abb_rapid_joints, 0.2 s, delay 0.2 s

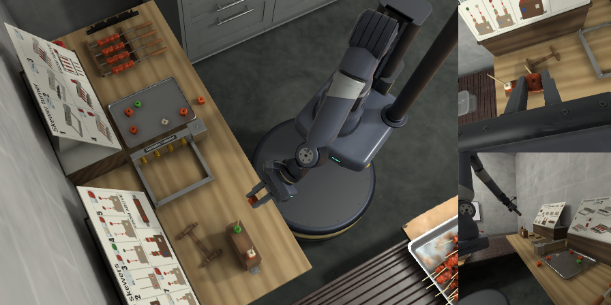R joints -9 15 115 107 -24 95, 511 -17 267, 67 -29 -68, -40 -92 0, 24. Torso joints 525. Base. Camera 904 178 1621, -31 -23 -92, -62 78 2
MoveAbsJ [-9.0,15.3,114.9,107.3,-24.4,94.7], vmax, fine, tool0;
g_MoveTo 23.7;
Set_torso [525.2];
Set_base [0.0,0.0,0.0];

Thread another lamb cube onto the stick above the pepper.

MoveAbsJ [-10.9,17.9,112.4,107.3,-25.5,95.9], vmax, fine, tool0;
g_MoveTo 17.3;
Set_base [0.0,-0.1,0.0];
